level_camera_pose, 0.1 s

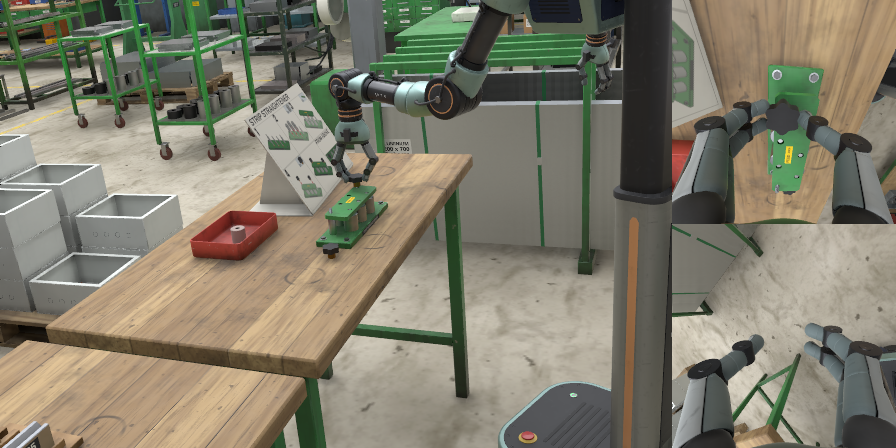R 734 571 2393, 5 94 34, 52 27 -81, 45, tips 0 -31 145, 12 31 146, -12 30 147. L -14 620 1889, 0 100 0, 93 0 -36, 30, tips 0 23 145, 12 -24 146, -12 -24 146. Base. Camera 722, -4 37 93, 99 11 0
R683643848505594534552527419045t500500500i500500500m500500500 L496655722500600500593500464030t500500500i500500500m500500500 B500500500

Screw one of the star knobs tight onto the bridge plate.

R684643848505594534552527419045t500499500 L496655722500600500593500464031t500502500i500499500m500499500
